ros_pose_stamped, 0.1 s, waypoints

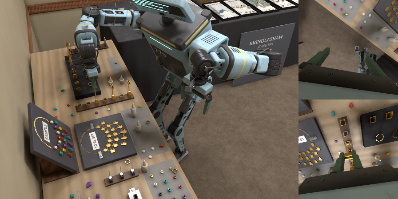R 552 -100 152, 0 1 -100, -36 -93 -1, 24. L 382 428 290, 0 0 -100, 0 -100 0, 110. Base. Camera 1048 871 1033, -50 -54 -68, -74 67 2
right_pose: {position: {x: 0.5523, y: -0.0997, z: 0.1518}, orientation: {x: -0.983, y: 0.181, z: 0.001, w: 0.003}}
right_gripper: {position: 0.0237}
left_pose: {position: {x: 0.3822, y: 0.4278, z: 0.2898}, orientation: {x: -1.000, y: -0.001, z: 0.000, w: 0.000}}
left_gripper: {position: 0.1100}
base: {forward: 0.0000, left: 0.0000, turn_left: 0.000}

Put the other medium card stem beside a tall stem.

right_pose: {position: {x: 0.5523, y: -0.0997, z: 0.1578}, orientation: {x: -0.983, y: 0.184, z: 0.000, w: 0.006}}
right_gripper: {position: 0.0000}
left_pose: {position: {x: 0.3824, y: 0.4279, z: 0.2897}, orientation: {x: -1.000, y: -0.001, z: 0.000, w: 0.000}}
base: {forward: -0.0001, left: 0.0000, turn_left: 0.000}
